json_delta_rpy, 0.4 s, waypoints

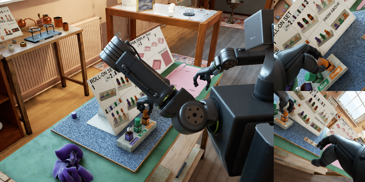R 492 3 1072, 0 0 -100, 77 64 0, 41, tips 12 12 105, 20 66 106, 6 67 106, -8 34 55, -18 33 50. L 442 284 977, 0 1 -100, -76 -64 0, 22, tips 13 -21 105, 20 -56 105, 5 -55 106, -8 -34 55, -18 -33 50. Base. Camera -500 443 1678, 85 -10 -52, -12 -99 0

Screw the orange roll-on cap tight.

{"right": {"position": {"x": 0.1, "y": -0.1, "z": -0.1}, "grip": 0.52, "thumb": {"thumb_x": 0.2, "thumb_y": 0.0, "thumb_z": 0.0}, "index": {"index_x": 0.0, "index_y": 0.2, "index_z": 0.0}, "middle": {"middle_x": 0.0, "middle_y": 0.1, "middle_z": 0.0}, "ring": {"ring_x": 0.0, "ring_y": 0.0, "ring_z": -0.4}, "little": {"little_x": 0.2, "little_y": 0.0, "little_z": 0.0}}, "left": {"position": {"x": 0.2, "y": -0.3, "z": -0.4}, "rotation": {"roll": 0.0, "pitch": 0.1, "yaw": -0.1}, "grip": 0.07, "thumb": {"thumb_x": 0.9, "thumb_y": -11.6, "thumb_z": -2.9}, "index": {"index_x": 0.1, "index_y": 4.5, "index_z": -0.8}, "middle": {"middle_x": 0.0, "middle_y": 6.8, "middle_z": -1.8}, "ring": {"ring_x": 0.0, "ring_y": 0.0, "ring_z": -2.0}, "little": {"little_x": 0.0, "little_y": 0.0, "little_z": -2.0}}}
